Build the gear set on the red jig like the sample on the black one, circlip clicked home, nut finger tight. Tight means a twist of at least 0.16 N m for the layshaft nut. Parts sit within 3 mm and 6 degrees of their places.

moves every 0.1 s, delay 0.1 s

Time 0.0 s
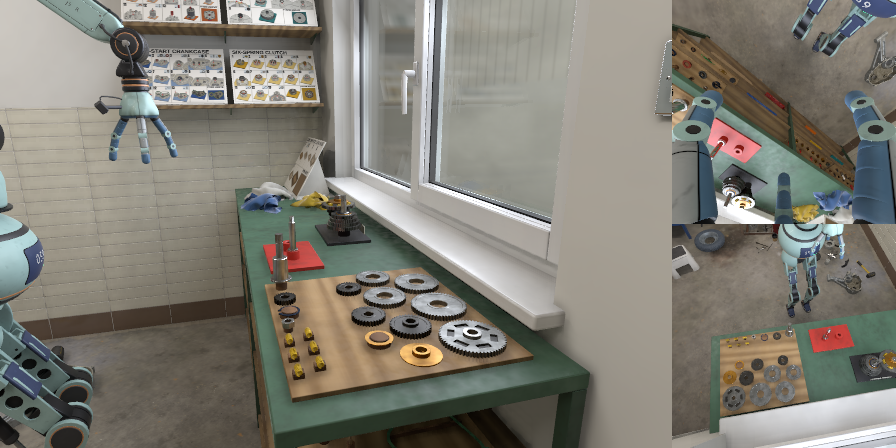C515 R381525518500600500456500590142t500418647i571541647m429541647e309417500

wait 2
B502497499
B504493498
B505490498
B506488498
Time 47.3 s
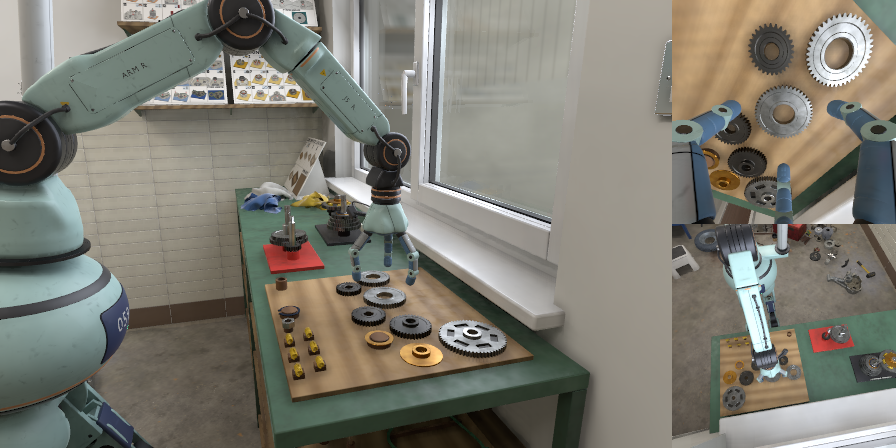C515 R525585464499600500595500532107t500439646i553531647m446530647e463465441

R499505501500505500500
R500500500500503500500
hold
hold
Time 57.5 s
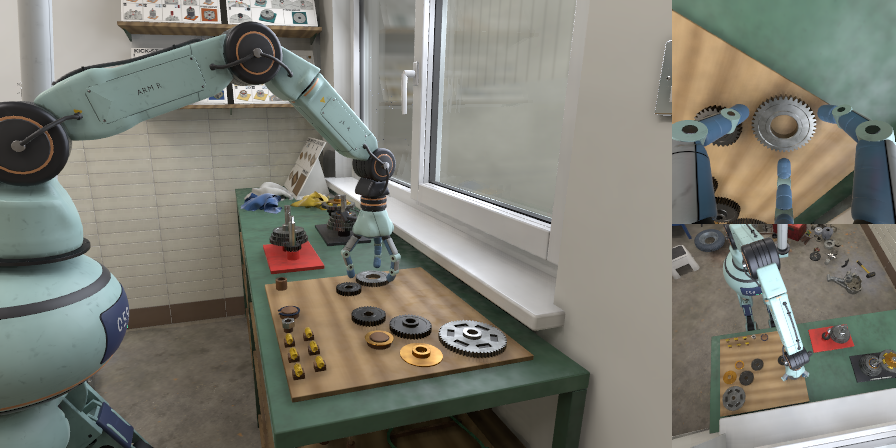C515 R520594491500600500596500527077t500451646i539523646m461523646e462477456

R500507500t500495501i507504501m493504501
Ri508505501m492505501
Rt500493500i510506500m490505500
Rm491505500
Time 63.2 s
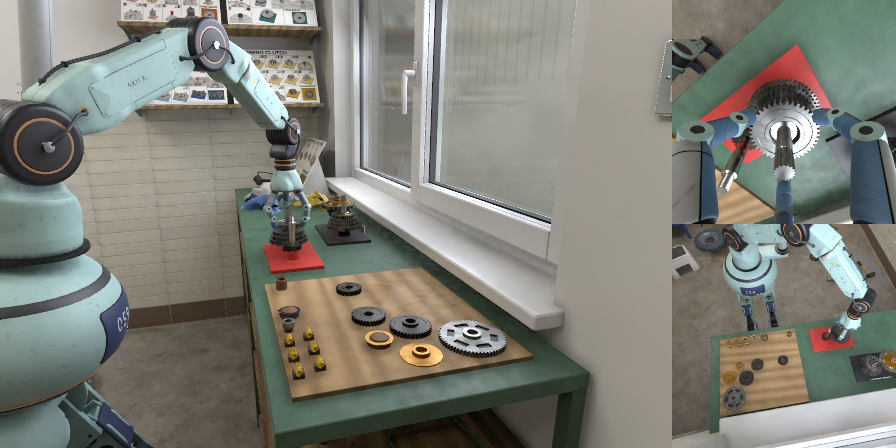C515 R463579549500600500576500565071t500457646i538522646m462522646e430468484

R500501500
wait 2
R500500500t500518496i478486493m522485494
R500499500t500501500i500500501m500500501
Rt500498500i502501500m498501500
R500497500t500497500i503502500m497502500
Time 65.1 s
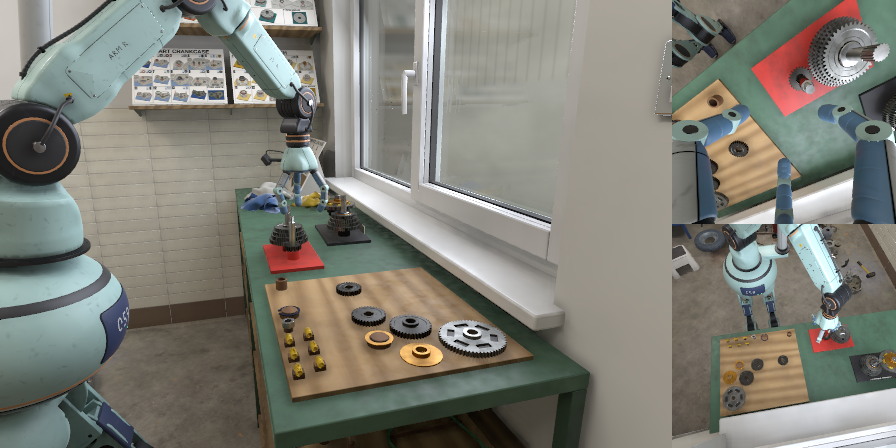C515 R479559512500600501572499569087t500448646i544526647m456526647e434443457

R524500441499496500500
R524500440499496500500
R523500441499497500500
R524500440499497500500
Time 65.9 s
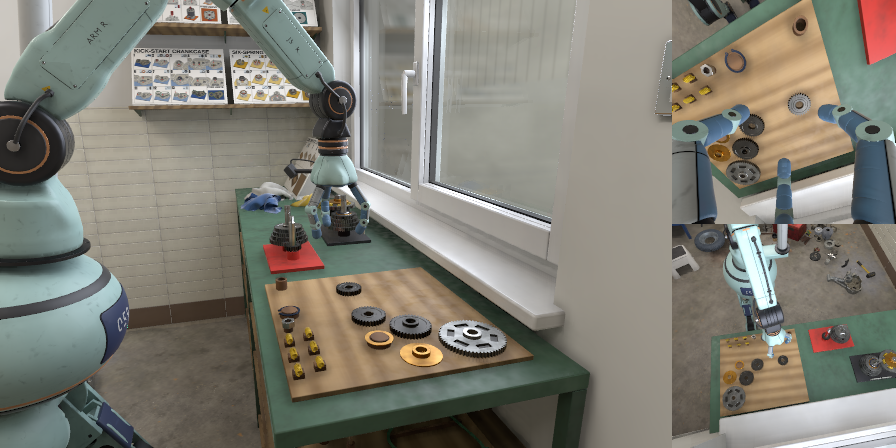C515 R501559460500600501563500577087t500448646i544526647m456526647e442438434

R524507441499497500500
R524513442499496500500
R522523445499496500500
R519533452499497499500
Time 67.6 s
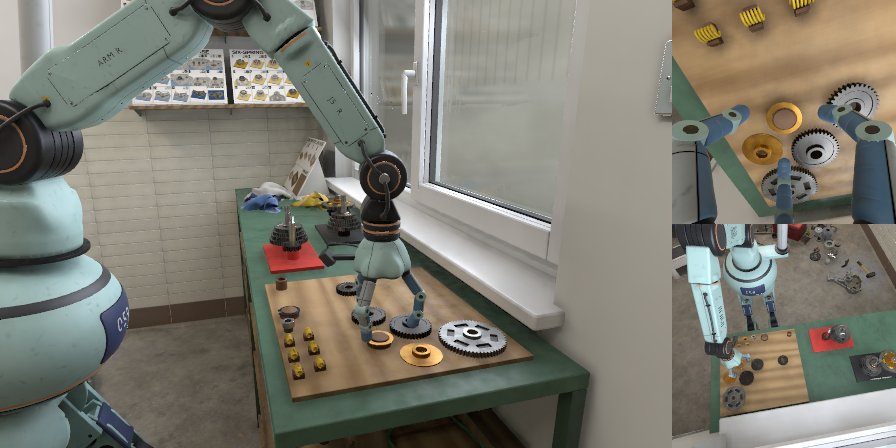C515 R518589419500600500551500586077t500454646i541523647m460523647e463458419

R499513501t500503500i497498500m503498500
R500512500t500516497i482490495m518490495
R501508500t500503500i498499500m502499500
hold
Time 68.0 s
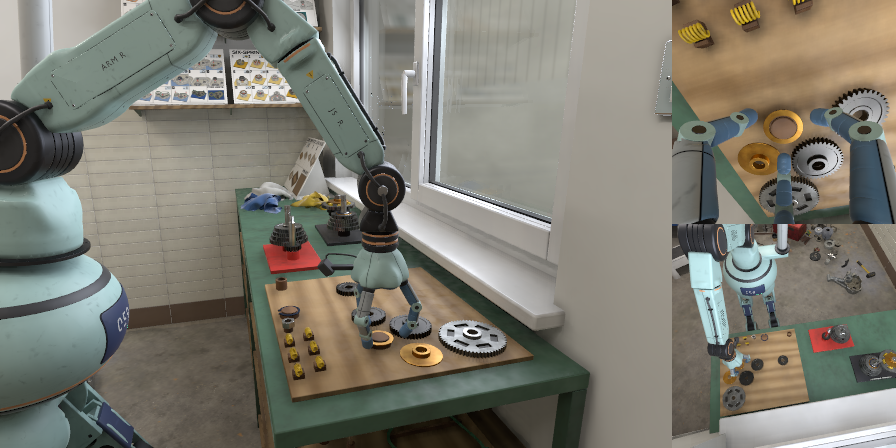C515 R518594419500600500551500586050t500465645i528516645m472516645e465462419

R500501500
hold
hold
R500501500t500504500i496498500m504498500
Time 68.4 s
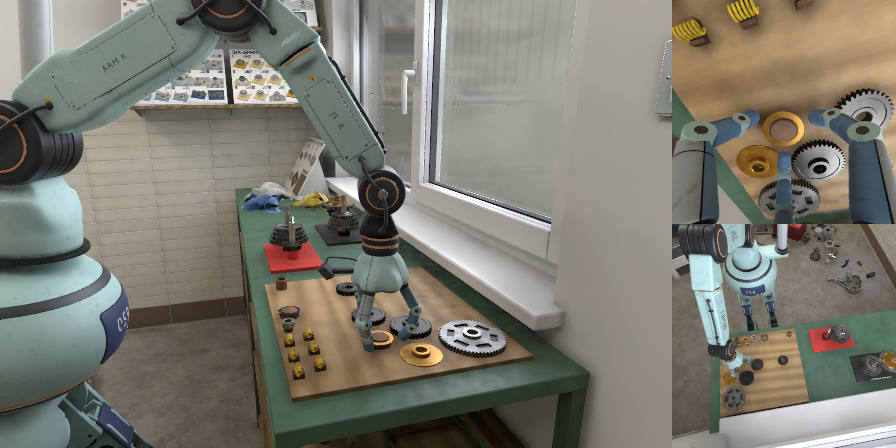C515 R518594419500600500551500586064t500460646i535520646m465520646e465462419

hold
Rt500504500
Rt500504500i496498500m504498500
Rt500504500i496498500m504498500
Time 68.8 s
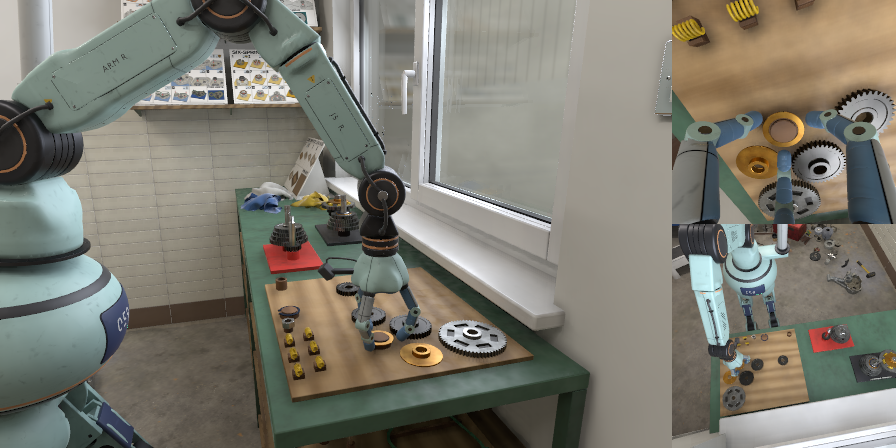C515 R518595419500600500551500586056t500464646i531518646m469518646e465462419

Rt500504500i496498500m504498500
Rt500504500i496498500m504497500
Rt500504500i496498500m504497500
Rt500499500i496497500
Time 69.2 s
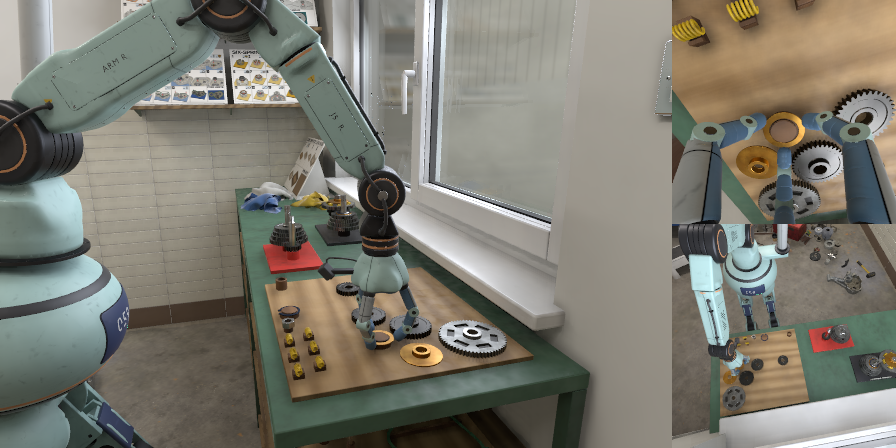C515 R518594419500600500551500586045t500469647i526516647m474515647e465462419

Rt500503499i496497498m504498498
Rt500505498i494496497m506496497
R500500500m506497498
R500494500t500505499i496498499
R500487500i496498499m504498499
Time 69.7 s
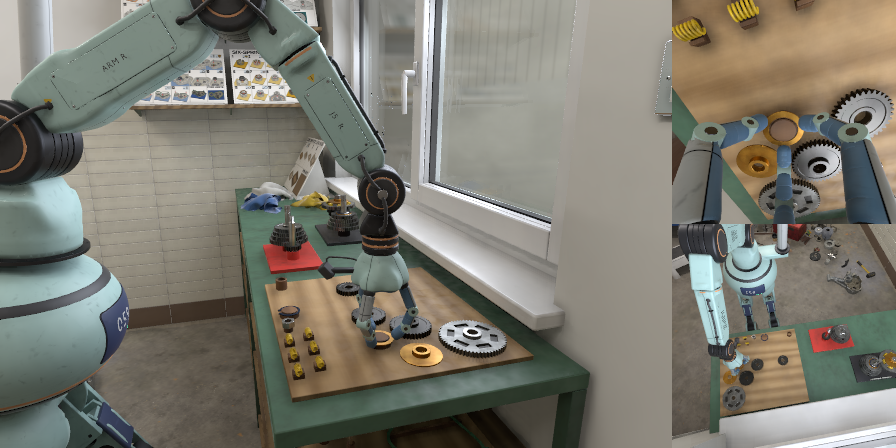C515 R518593419500600500551500586036t500473645i522513644m478513645e465461419

R499473502t500504500i496498499m504497499
R497459506t500505499i495497499m505497499
R493451517500501500500t500501501i500500502m500500502
R488449529500502500500t500501502m500500503
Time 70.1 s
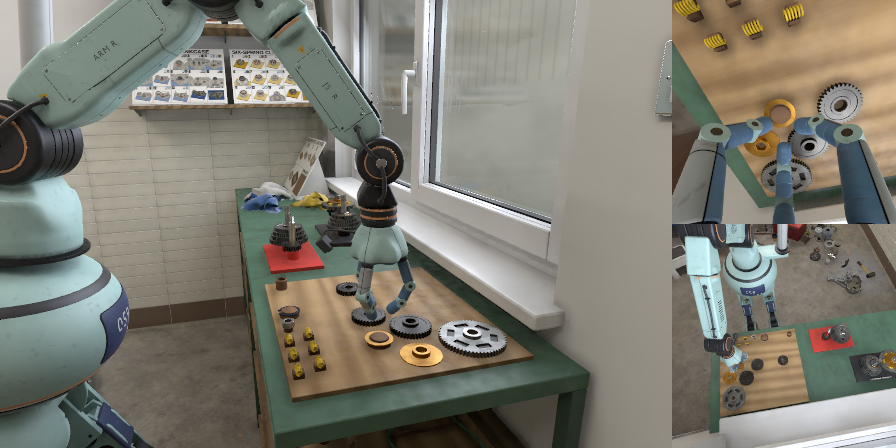C515 R517580421500600500551499586027t500477645i518510644m482510644e460454419

R484458541500503501500t500501502i500500502m500500502
R480468551500504501500t500503501i498499501m503498501
R478479557500503501500t500505500i497498501m504498500
R477487560500503501500t500505500i496498500m504498500
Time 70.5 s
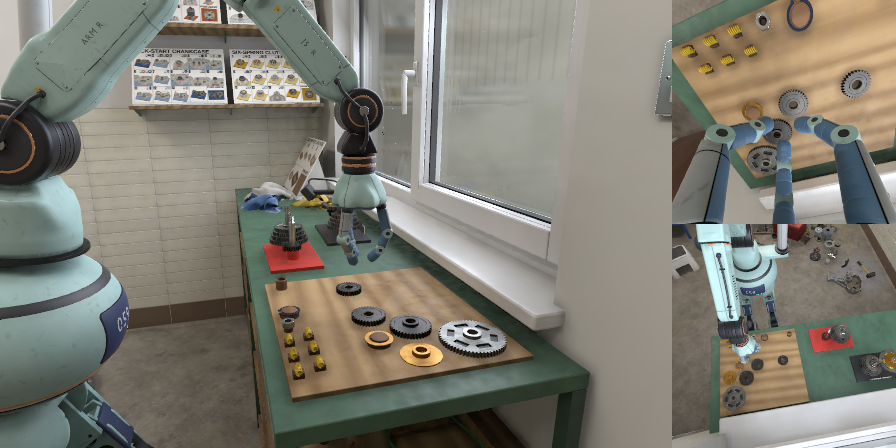C515 R508562444501600500555500583024t500479647i518511647m483510647e445440429

R477494560500503501500t500505500i496497500m505497500
R476498561501503501500t500505500i495497500m504497500
R476500561501504500500t500505500m505497500
R477500560501504500500t500505500i495497500m505497500
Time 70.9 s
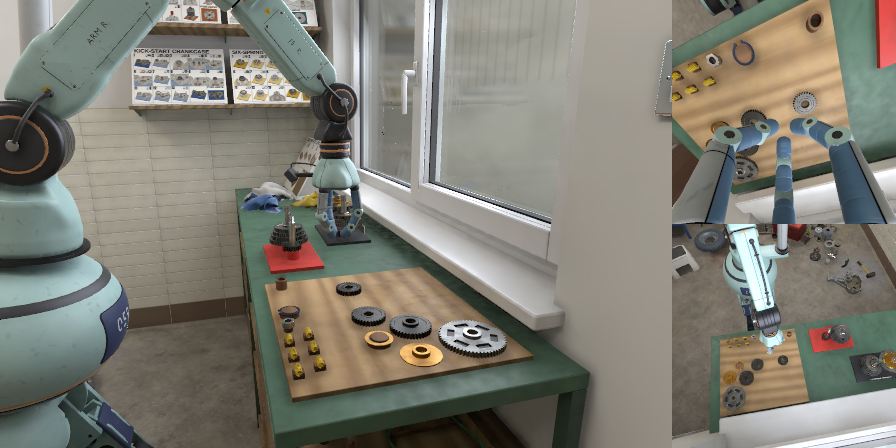C515 R497560470500600499560500580012t500486647i513508647m488507647e440438440

R477500562501503501500t500505500i495497500m505497500
R476501561501503501500t500505500i495497500m505497500
R477501560501503500500t500505500i495497500m505497500
R477500560501503500500t500505500i495497500
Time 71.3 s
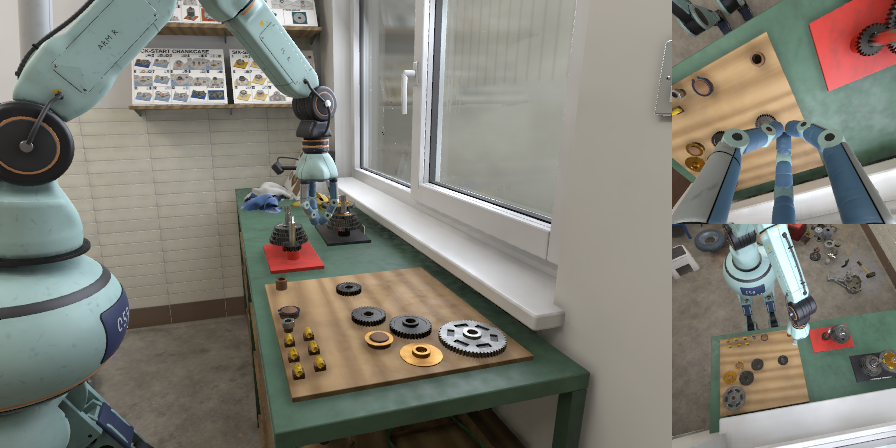C515 R486561497500600499564500577001t500491647i508505647m493504648e436441452

R477500560501503500500t500503498i496498497m505497497
R476500562501503501500t500509496i490494494m511494493
R476500562501504501500t500513493i485491490m516491489
R477500560501503500500t500513493i484491490m517491489
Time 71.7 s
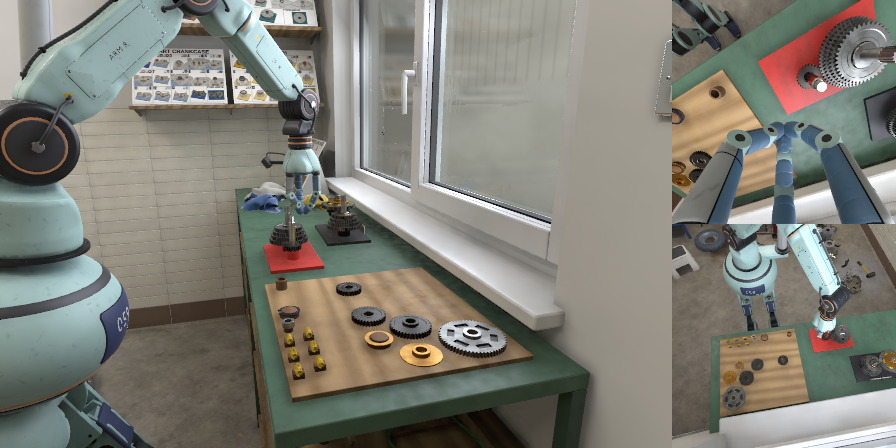C515 R475560523500600499568501573000t500493647i506504647m494503647e433448465

R478500558501502500500
R479501555501502500500
R483501543m516490490
R488500530
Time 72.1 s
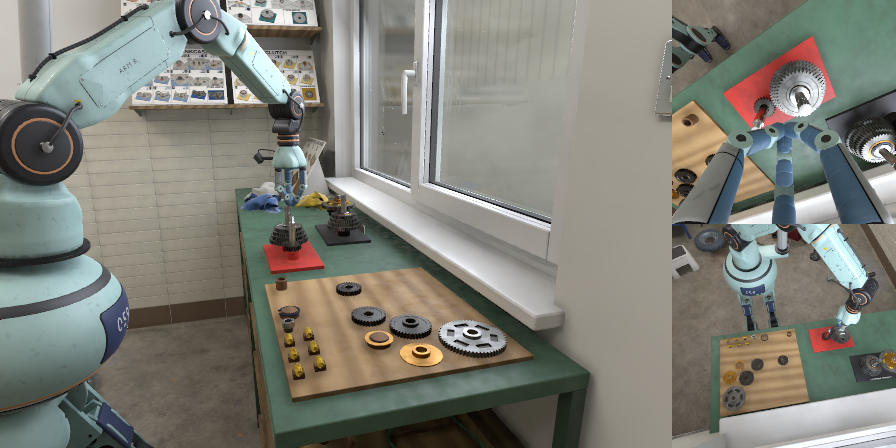C515 R465561546500600499570500572000t500494647i506504647m495504647e429457478

R495500514
R499500504
hold
hold
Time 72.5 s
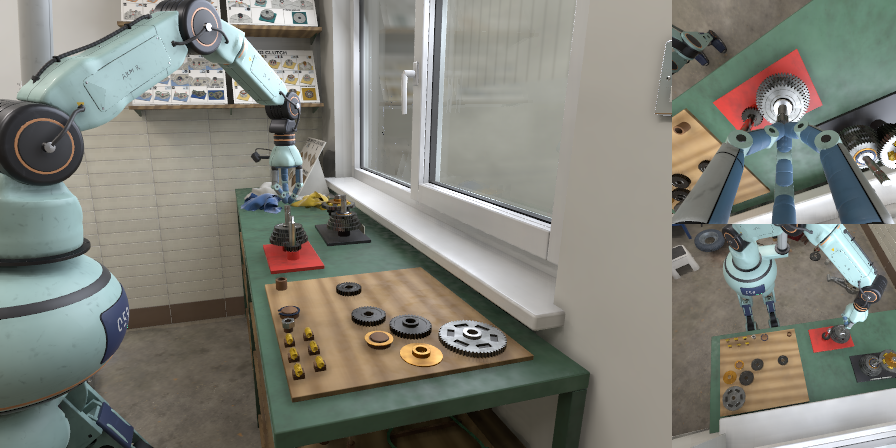C515 R464561550500600500570500572000t500494647i506504647m495503648e428459480

R504498490t500508495i489493492m512493491
R509496478t500492499i504502498m497502497
R514496463t500478500i521512500m479512499
R519498452500499500500t500474500i526516500m473516500
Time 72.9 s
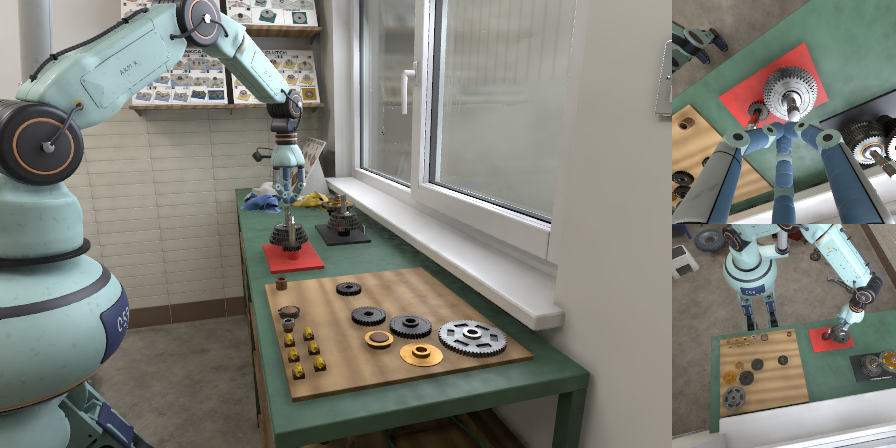C515 R467560543500600500570500572002t500490646i508504645m493504646e429456477

R521500446500498500500t500477500i522513501
R522500444499497500500t500487500
R522500443499497500500
R522500442499497500500m498501500
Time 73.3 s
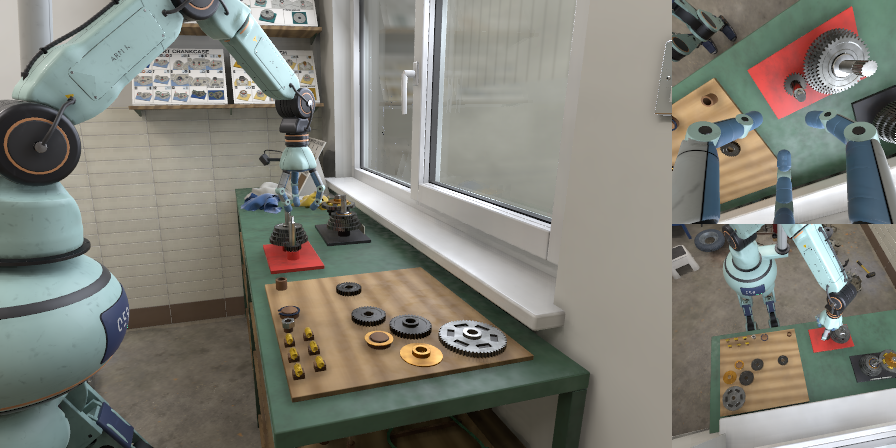C515 R478559517500600501567500574058t500463646i532518646m468519646e433445461

R522500443499497500500
R522500443499497500500
R522500443499498500500
R523500442499498500500
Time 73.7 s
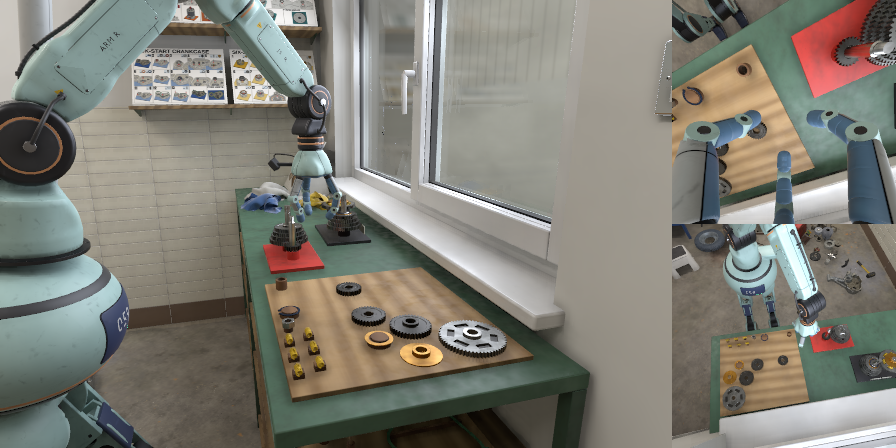C515 R487559495500600500564500577060t500462647i533519646m467519647e436441452

R523500443500497500500
R522500444499497500500
R522500443499497499500
R522500443499497499500
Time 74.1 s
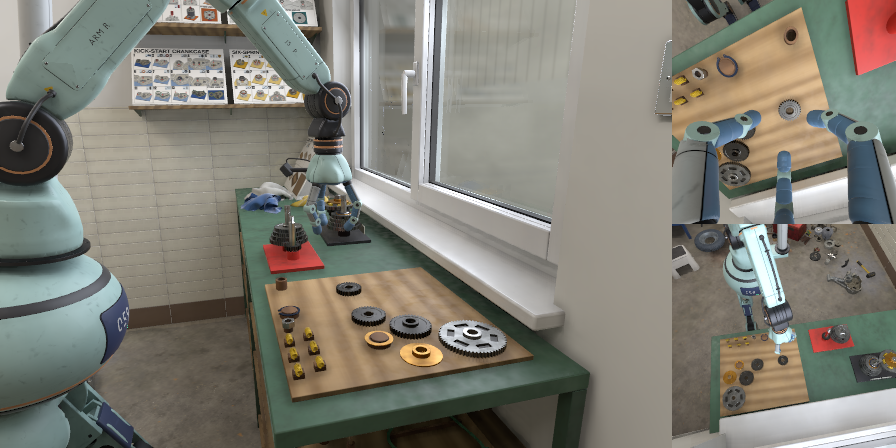C515 R498559467500600501560500580060t500462647i533519646m467519647e440438438

R522501443499497500500
R522504443499497500500
R522509445
R521516446499498500500
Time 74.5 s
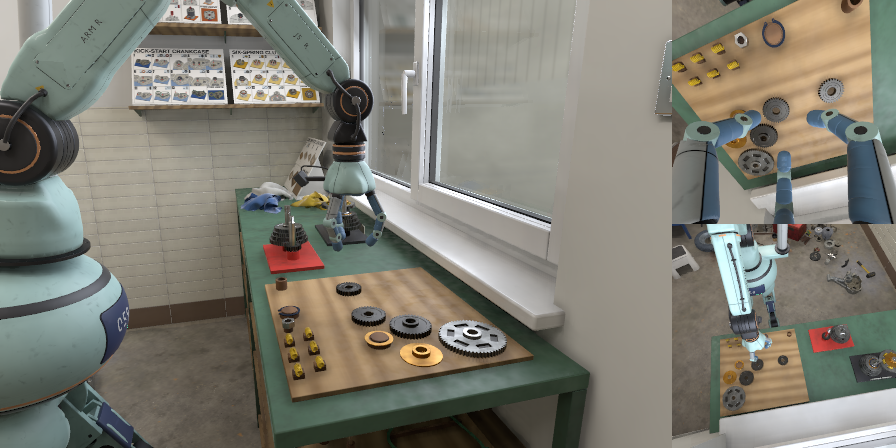C515 R509561442500600501557500582060t500462647i533519646m467519647e446440428

R520525450499497500500
R518534455499497499500
R514543465499498499500
R509547477500498499500
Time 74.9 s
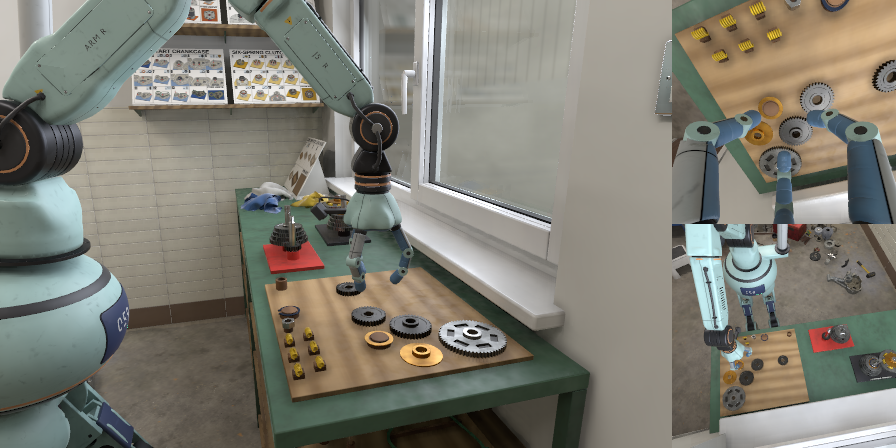C515 R517576422499600500553500585060t500462647i533519646m467519647e456450420

R505539489
R502527496499499499500
R501515499499497500500
R500505501500495500500
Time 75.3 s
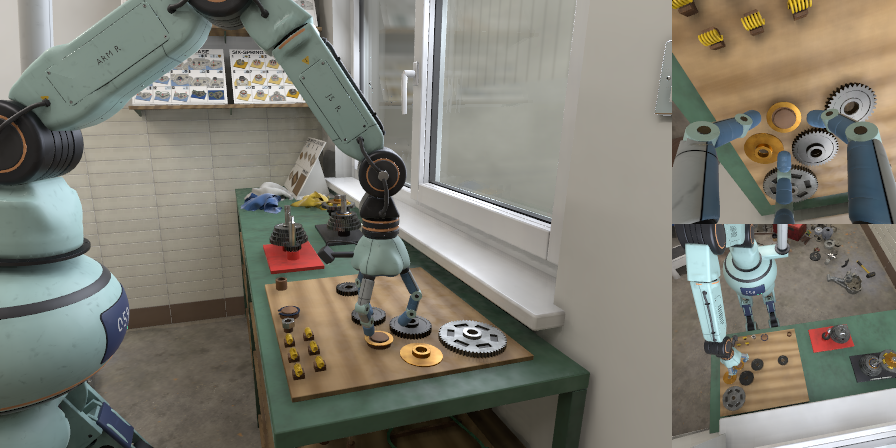C515 R518588419500600500551500586060t500462647i533519646m467519647e463458418

hold
hold
hold
R499508500
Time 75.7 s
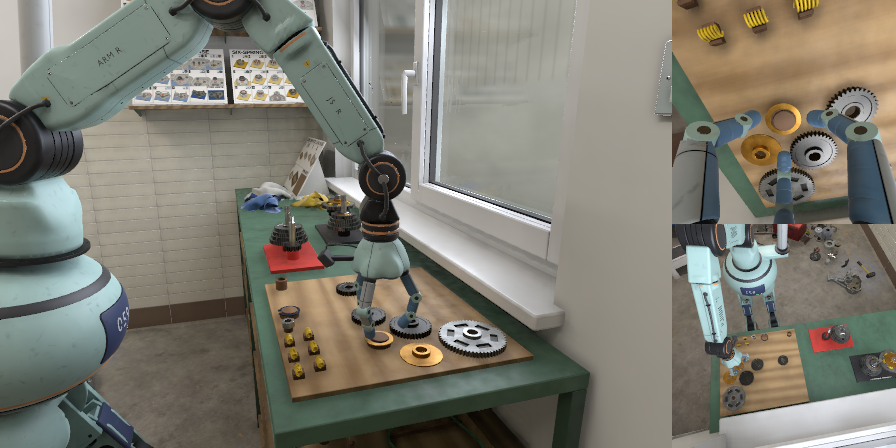C515 R518588419500600500548500588060t500462647i533519646m467519647e463458418

R499516500
R499516501
R500510501
R500505500
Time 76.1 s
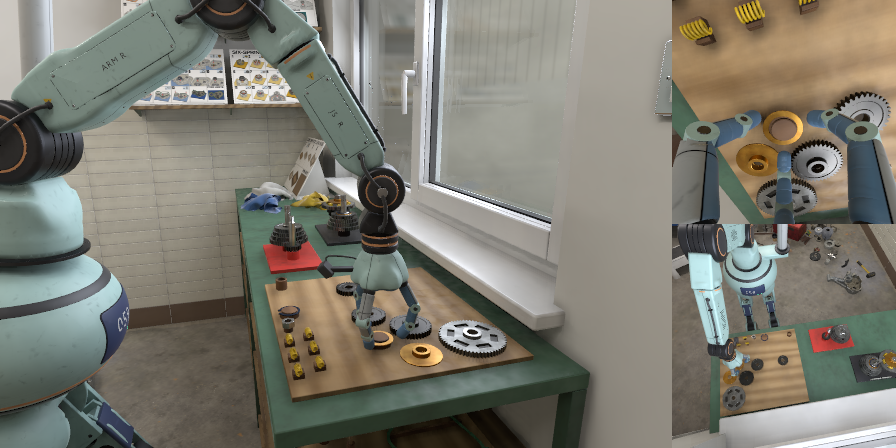C515 R518594419500600500548500588060t500462647i533519646m467519647e465462419

hold
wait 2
Rt500505500i496498500m504497500
R500501500
Rt500505500m504498500
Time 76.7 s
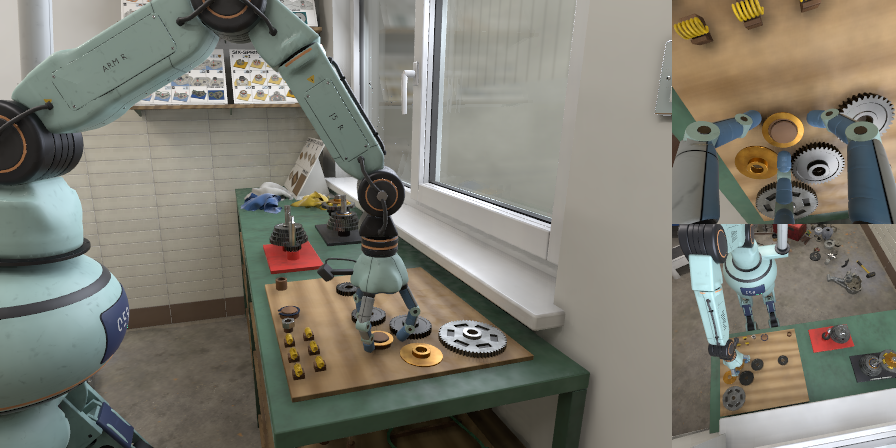C515 R518595419500600500548500588056t500464647i531518646m469518647e465462419

Rt500505500i496498500m504498500
Rt500505500i496498500m504498500
Rt500505500i496498500m504498500
Rt500502499i498499499m502499499
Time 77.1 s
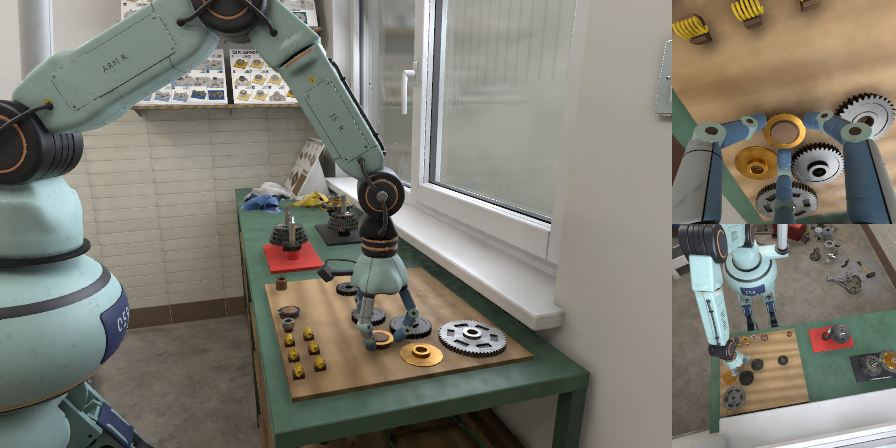C515 R518595419500600500548500588046t500470647i527516647m473516647e465462419

Rt500506498i493496498m507495498
Rt500510496i488493495m513492495
Rt500511496i486492495m514491494
Ri487492495
Rt500506498i493496498m507496498
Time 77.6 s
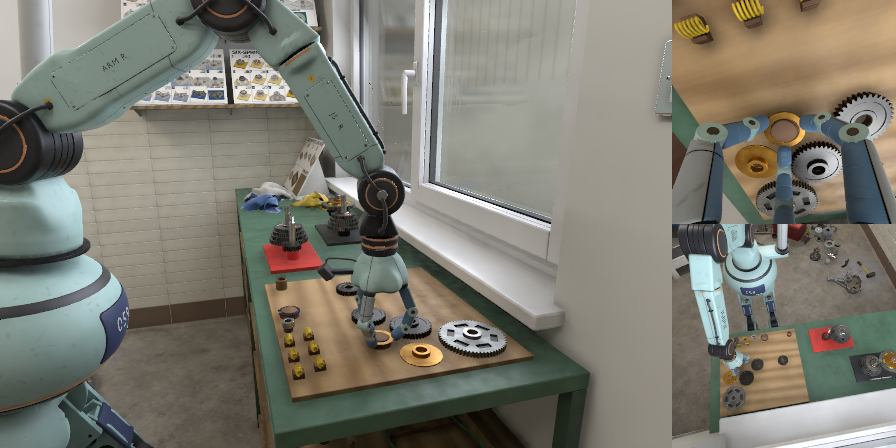C515 R518594419500600500548500588032t500477644i522512644m478512644e465462419

R500501500t500503500i493496498m507497498
R499498500t500504500i492496498m508496498
R499493500t500505499i491495497m509496497
R500490500t500506498i490495496m510495496
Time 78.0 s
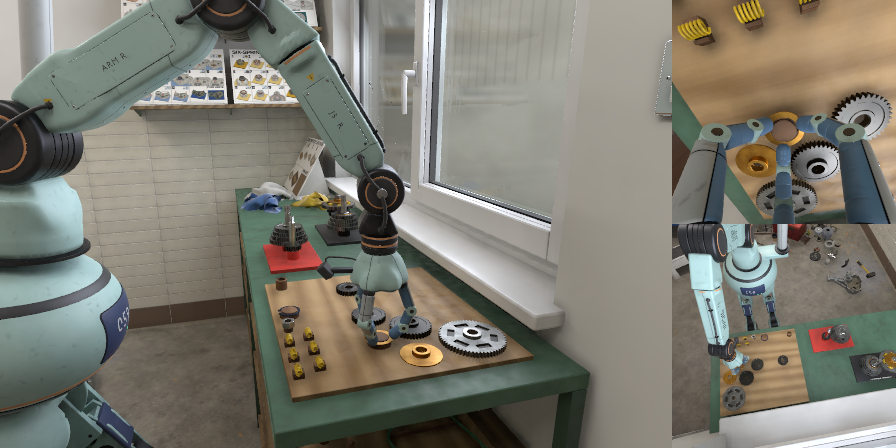C515 R518593419500600500548500588032t500477645i522512645m478512645e464461419

R500491500
R500493500
R500496500
hold
